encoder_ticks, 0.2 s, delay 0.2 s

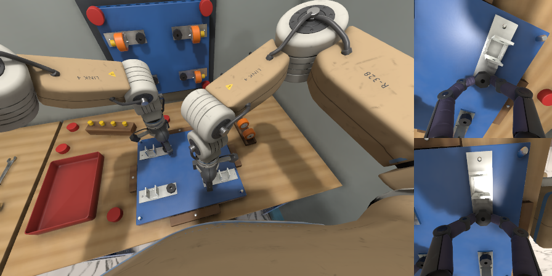R joints 100 -2 -111 113 -67 0 29, 271 -64 46, 0 0 -100, -100 10 0, 22, tips 0 -19 144, 0 19 146. L joints 101 -9 -125 68 -58 22 13, 431 60 47, 0 -1 -100, 92 39 0, 22, tips 0 19 145, 0 -19 146. Torso joints 505. Base. Camera 93 -18 545, 56 -14 -81, -25 -97 0
3181,2024,783,3329,1286,2044,2375,22,0,-19,144,0,19,146,3202,1949,626,2826,1383,2300,2199,22,0,19,145,0,-19,146,505,0,0,2048

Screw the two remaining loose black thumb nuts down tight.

3156,2028,800,3323,1258,2029,2605,7,0,21,118,0,-35,99,3201,1950,618,2833,1397,2297,2011,7,0,-20,117,0,37,99,509,0,0,2048
